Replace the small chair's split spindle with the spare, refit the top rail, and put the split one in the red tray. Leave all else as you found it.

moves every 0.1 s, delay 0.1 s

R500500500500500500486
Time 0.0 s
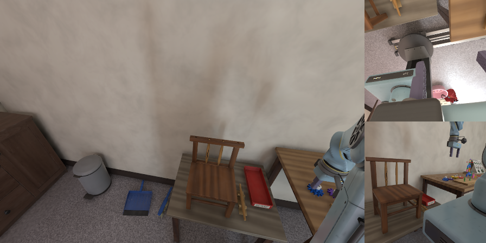C534 R623623325500600500598500481072e571527280

R495500504500497500500
R488501510500493500500
R480501517500489500500
R474501523500484500500
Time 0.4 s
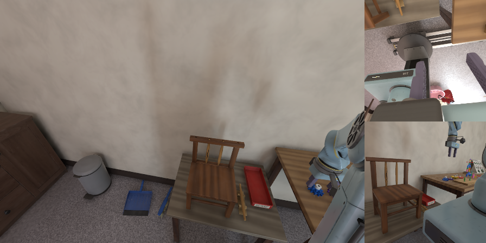C534 R618623329500600500600500491058e569527281

R471502527500482500500
R469502528500481500500
R468502529500481500500
R469502528500481500500
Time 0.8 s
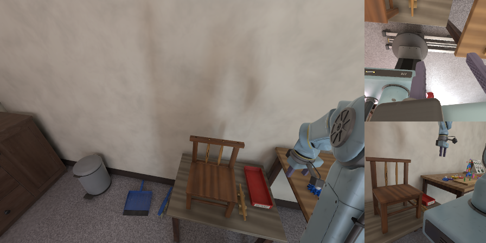C534 R603624342501600500597499522058e566528284

R469502528500481500500
R468502528500481501500
R468501528500481501500
R469502528500482500500
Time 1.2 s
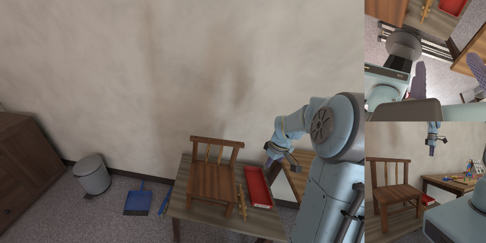C534 R591624353500600500589500547058e564530290

R468502528501482500500
R468502529501481500500
R469502528500481500500
R468502528500481500500
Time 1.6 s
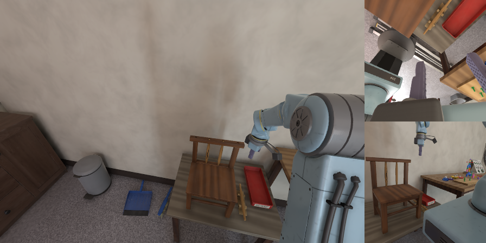C534 R577625365500600500572500570058e561533297

R468502528500481500500
R469502528500481500500
R469502529500481501500
R469502528500481501500
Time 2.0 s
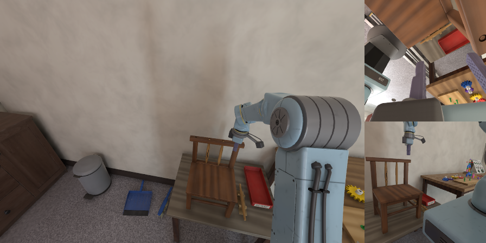C534 R561626379500600500545500589058e558538305

R469502528500482500500
R470502527500482500500
R475502522500485500500
R481501517501489500500
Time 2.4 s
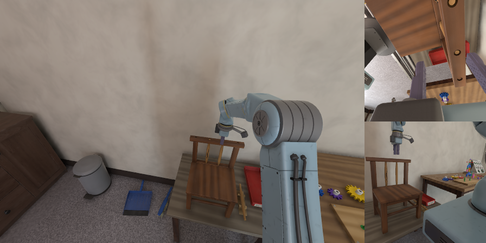C534 R550627389500600499524501597058e554545314

R488500510501493501500
hold
R500500501500500500500
hold
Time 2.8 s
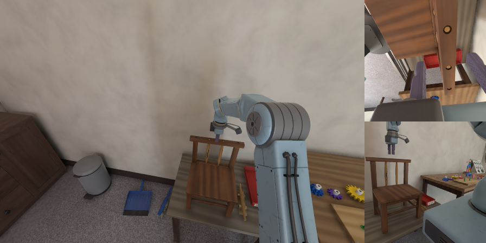C534 R547627392500600500518500598058e554546316

R500500500500500500488
R502503504
R505506511500501500500
R505514513500502500500
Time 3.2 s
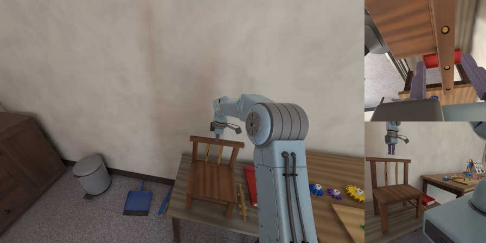C534 R548629395500600500519500598046e554548318

R504523510
R502524507e497512512
R502520505
R500512503
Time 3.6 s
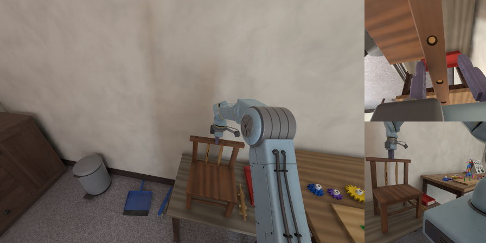C534 R549637397500600500519500598046e553553323

hold
R500501500
hold
R500500500500500500460
